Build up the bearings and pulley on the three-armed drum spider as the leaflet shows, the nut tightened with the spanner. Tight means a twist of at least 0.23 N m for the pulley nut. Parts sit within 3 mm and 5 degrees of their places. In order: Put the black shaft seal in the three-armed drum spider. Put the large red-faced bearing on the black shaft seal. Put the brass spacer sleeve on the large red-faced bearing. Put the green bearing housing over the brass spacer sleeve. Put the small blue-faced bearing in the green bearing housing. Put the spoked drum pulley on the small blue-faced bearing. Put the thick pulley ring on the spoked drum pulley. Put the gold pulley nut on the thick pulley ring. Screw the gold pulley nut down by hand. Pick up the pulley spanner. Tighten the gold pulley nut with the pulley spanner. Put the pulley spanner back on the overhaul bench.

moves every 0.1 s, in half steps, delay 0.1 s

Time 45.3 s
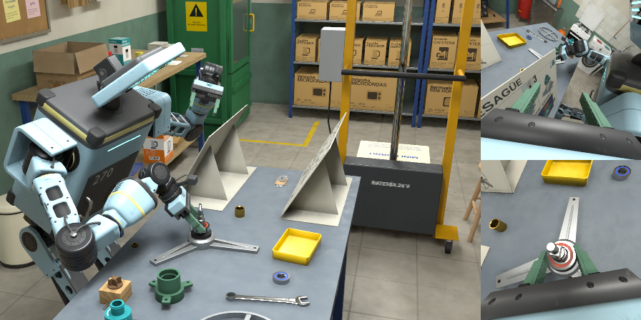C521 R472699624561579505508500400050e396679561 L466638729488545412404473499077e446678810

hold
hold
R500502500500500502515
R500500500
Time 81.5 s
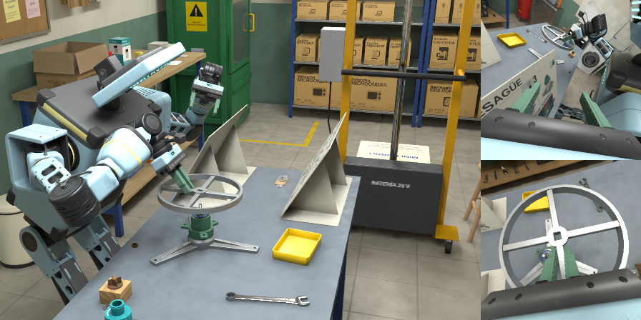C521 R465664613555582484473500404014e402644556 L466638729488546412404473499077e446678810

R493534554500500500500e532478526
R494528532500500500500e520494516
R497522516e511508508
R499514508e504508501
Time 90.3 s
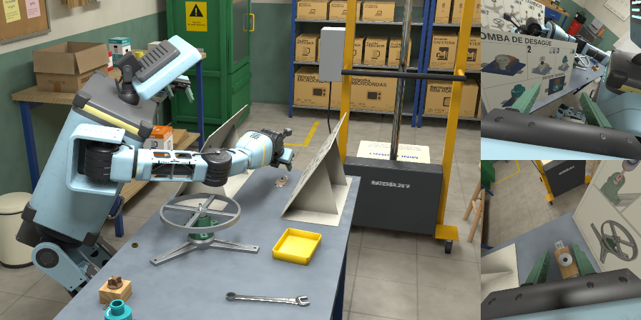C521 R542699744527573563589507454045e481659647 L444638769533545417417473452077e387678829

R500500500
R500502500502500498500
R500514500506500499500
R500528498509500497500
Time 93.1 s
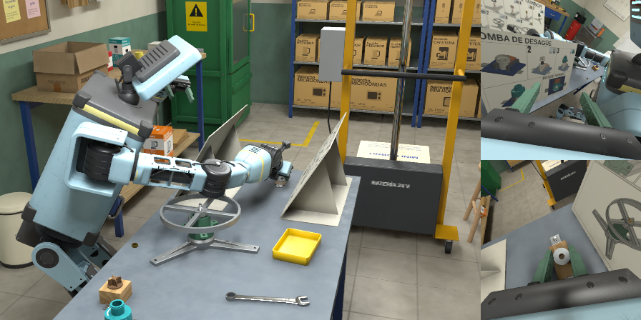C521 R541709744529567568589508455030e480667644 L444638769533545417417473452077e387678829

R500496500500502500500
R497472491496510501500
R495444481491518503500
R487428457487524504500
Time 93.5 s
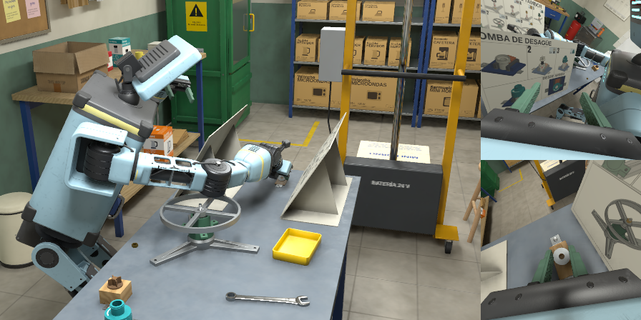C521 R541707743530568566587508452030e480665643 L444638769533545417417473452077e387678829

R477426435487530506500
R471426422486532508500
R470426419486532510500
R469426421486532510500
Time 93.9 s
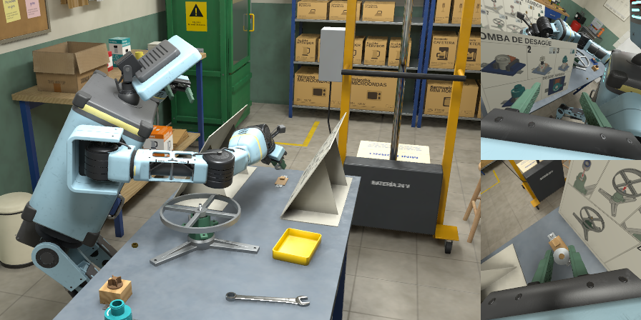C521 R537691731541575552575506434030e484653631 L444638769533545417417473452077e387678829

R467428421486532510500e500436455
R468428419488532512500e497434461
R468428419487532514500
R465426421487532514500
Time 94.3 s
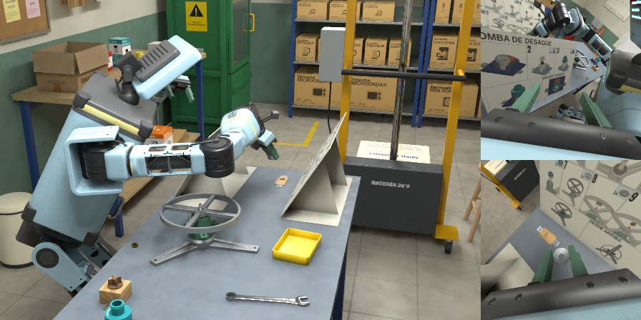C521 R530675714546582535556504417030e484639621 L444638769533545417417473452077e387678829

R465428421490532512500
R466430425492530513500
R469438434492524513500
R476450451494518509500
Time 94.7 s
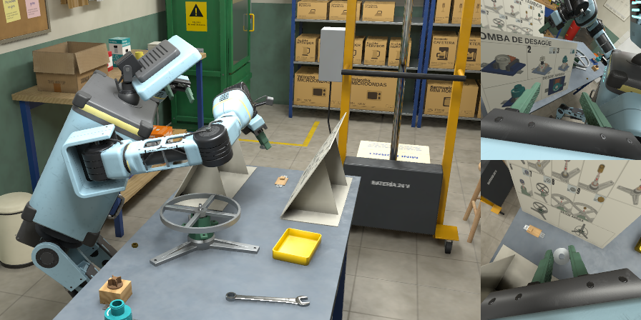C521 R522659697544588518535502406030e482628613 L444638769533545417417473452077e387678829

R484464465497512506500
R490476478497506504500
R495484485497504504500
R497492493
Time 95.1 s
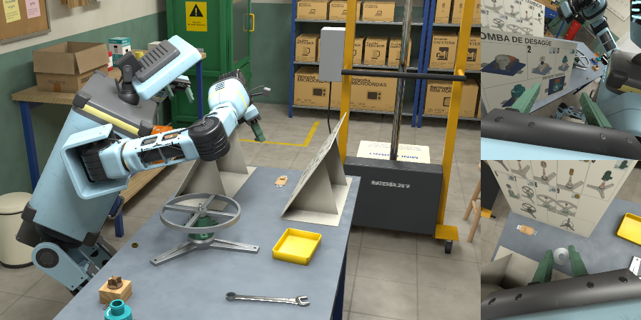C521 R518650688542590511526500403030e480623610 L444638769533545417417473452077e387678829

hold
hold
hold
B497497498
B491491494
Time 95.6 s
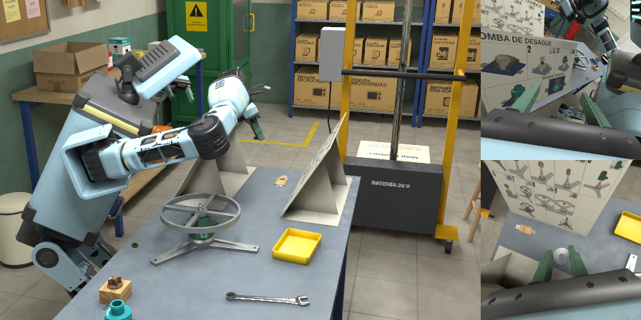C521 R518649687541591510525500403030e479622610 L444638769533545417417473452077e387678829

B484485491
B478479487
B473474484
B469470482
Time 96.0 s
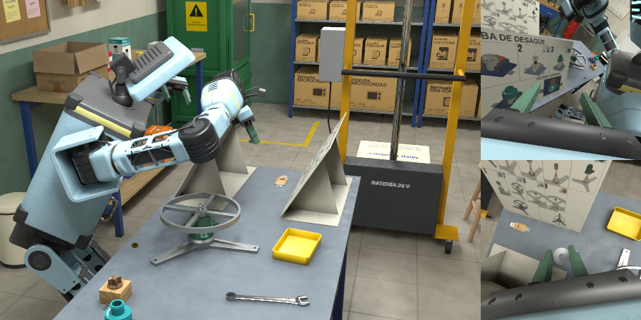C521 R512650678541591509522500403030e472622601 L441638761531545416416473454077e385678822

B466468481
B464467479
B464466479
B465466479
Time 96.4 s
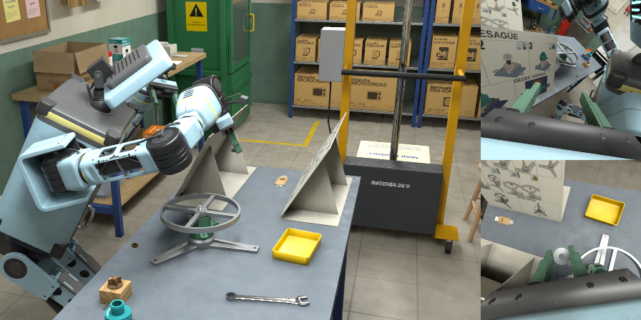C521 R497650655542591507517500401030e453622581 L431638743526545415413473459077e379678807

B467468480
B469471482
B473475485
B479480487
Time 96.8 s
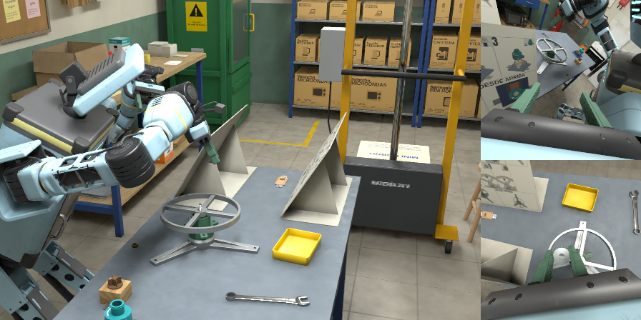C521 R481649633542591505511500401030e432622562 L421638724521546413411473464077e372678792

B485485491
B491491495
hold
hold
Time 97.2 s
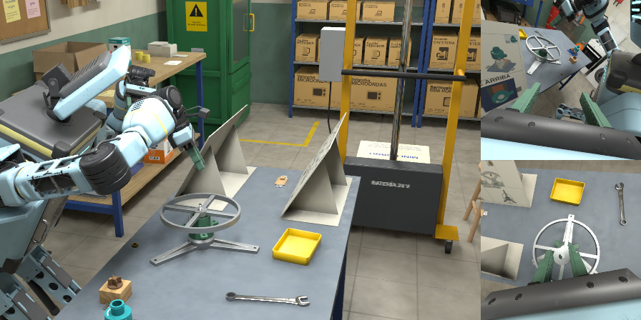C521 R473649623542591503508500400030e422622553 L415638716518546413410473467077e368678785

hold
hold
hold
hold
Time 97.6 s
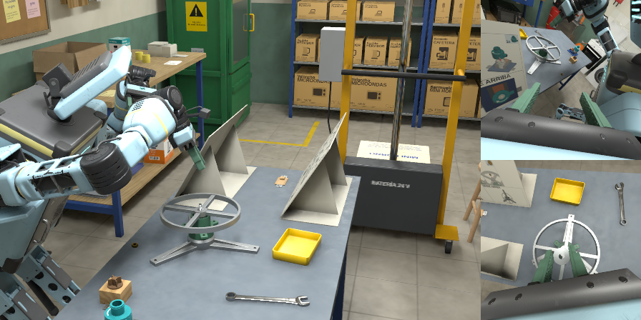C521 R473650623542591503508500400030e422622553 L415638716518545413410473467077e369678785

hold
R494522499500496500500
R486546498500490500500
R480566497500486500500
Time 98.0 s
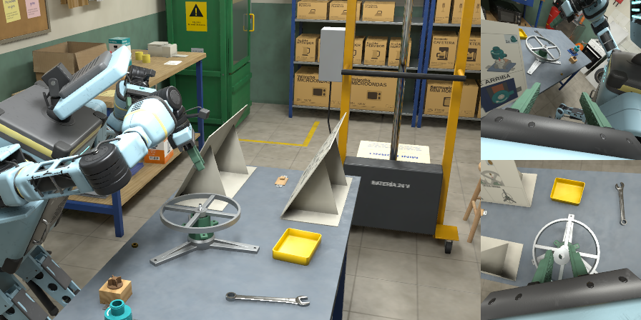C521 R472651623542591504509500400030e422623552 L415638716518545413410473467077e368678785

R478574498500482500500
R478572498500484500500
R482560499500486502500
R490546500500490502500
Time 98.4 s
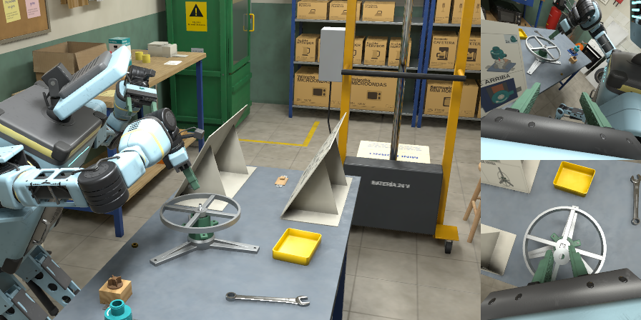C521 R468666623542590508520500402030e421632546 L415638716518545413410473467077e368678785

R496532499
R498522500
R500516500
R500508500500498500500
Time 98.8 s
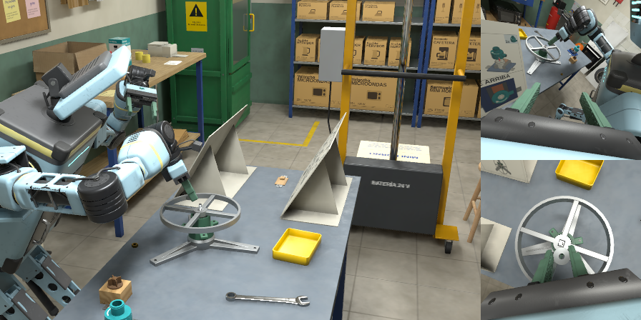C521 R466674623541591510524500403030e421636544 L415638716518545413410473467077e368678785

R500502500
hold
hold
R513504504
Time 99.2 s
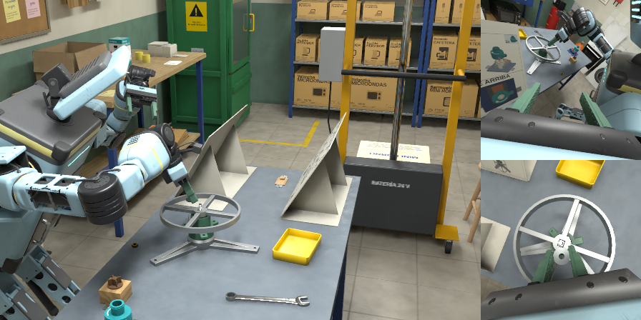C521 R466675622541591511525500403030e421637544 L415638716518545413410473467077e368678785

R525510506
R529512507
R525508506
R516506503
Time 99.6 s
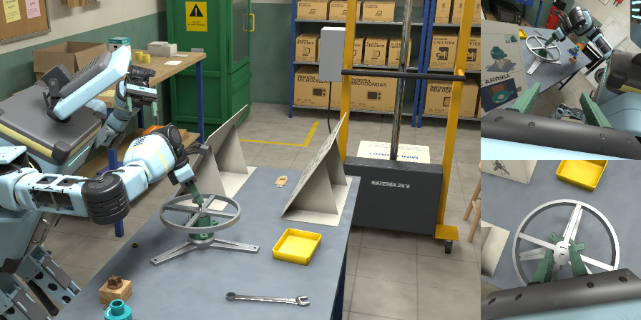C521 R471677624540591510525500403030e422638546 L415638716518545413410473467077e368678785

R506508501
R500510500
R500512500
R500514500
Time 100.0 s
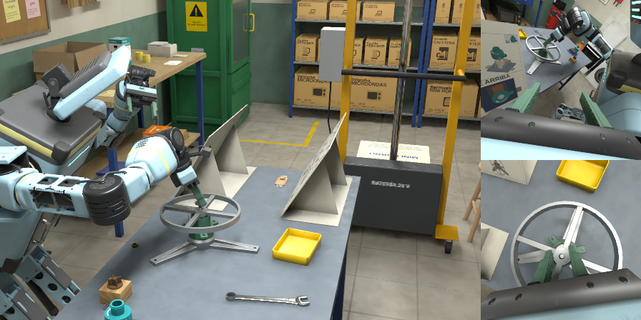C521 R473679624541591510525500403030e423639547 L415638716518545413410473467077e368678785

R500516500
R500518500
R500518500e500502500
R500512500
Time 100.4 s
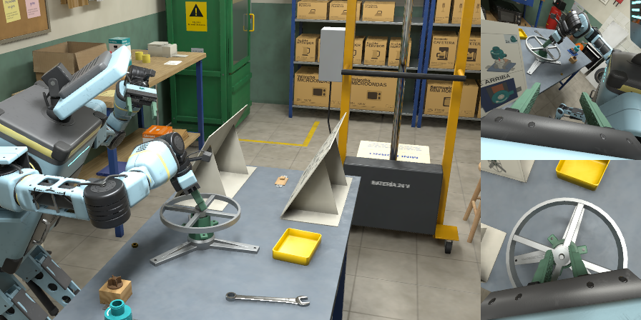C521 R473682624541591510525500403030e423641547 L415638716518545413410473467077e368678785

hold
R500506500500500500500
hold
R500504500500500500515
R500502500
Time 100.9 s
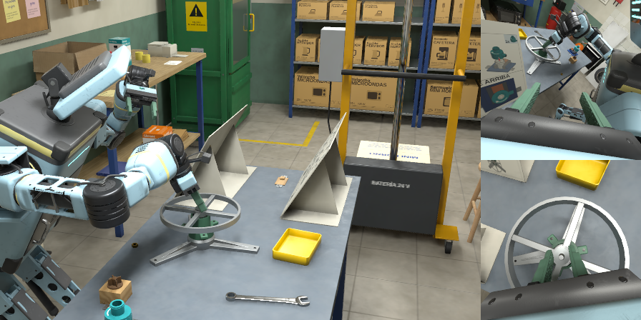C521 R473683624541590511525500403030e422641546 L415638716518545413410473467077e368678785

R500500500
hold
hold
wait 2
R490478498 L498512475502502498460
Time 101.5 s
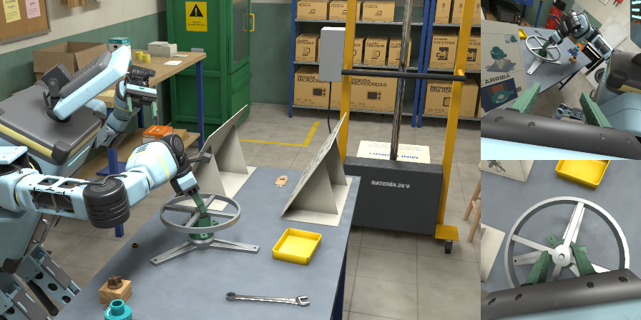C521 R473683624541590511525500403045e422641547 L415638716518545413410473467077e368678785

R483458491500502500500 L494526452507504497460
R491450470500508498500 L477540457505516495463
R505460446501512494500 L462550473503528492500
R527476426501514492500 L469554482501534492500
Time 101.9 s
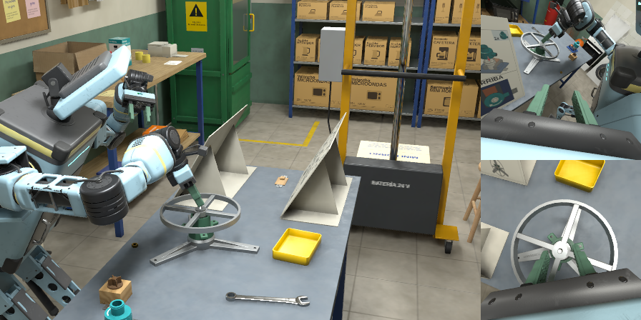C521 R471676621542590510523500403045e421637544 L413643709515548413407476471038e368679784

R542494412501514494497 L489552484501534492500
R549502405501512494500 L526550470503530492500
R549502405501512494496e468506454 L557546455505522493500
R544500414501512494500e472504463 L569536453507514493500
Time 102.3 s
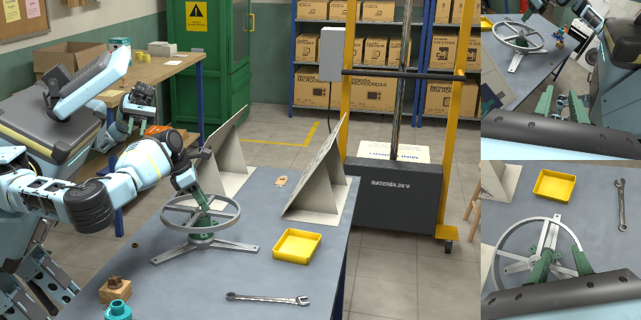C521 R478673603547588506513500401042e414638534 L411654704496548412402482494030e369684782

R540500424501510494500e475504469 L568526457507506493500e540404529
R533500437499508494497 L559518464505502495500e525384529
R522500455501506496500 L541510475e510388522
R513502470500506498500 L529506485502496498500e510432510
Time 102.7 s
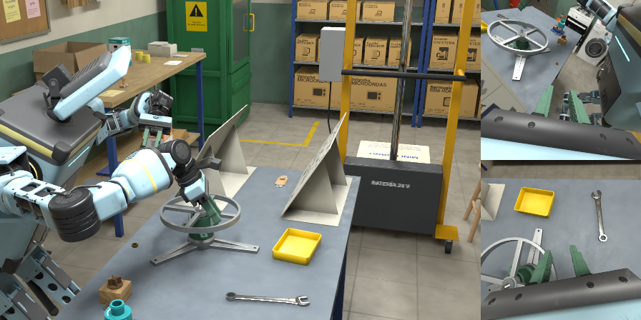C521 R487673586551586503506500400035e409639527 L424661694491552415401486501030e377664788

R512500476 L527504486502496498500e525488496
R512500476498504498500 L525504484502498498500e537526488
R514498476 L524504482502498498500e542540481
R512502476500504498500 L524506482502498498500e540538481
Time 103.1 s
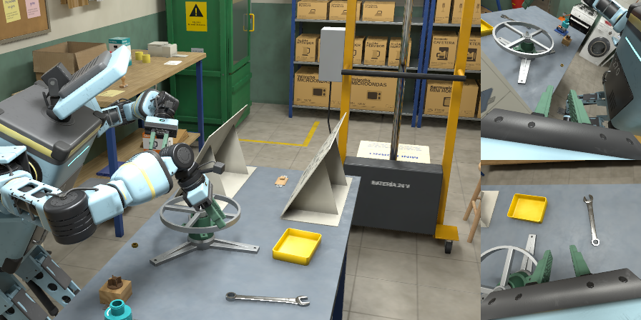C521 R489673580553585501502500400035e407639525 L430662691493554416401487500030e382658788

R513500474500504498497 L524506482502498498500
R525502452500506498500 L532512459507496497500
R540500424501510496500 L545518429511490496500
R544504412501512494500 L543522408513486496500
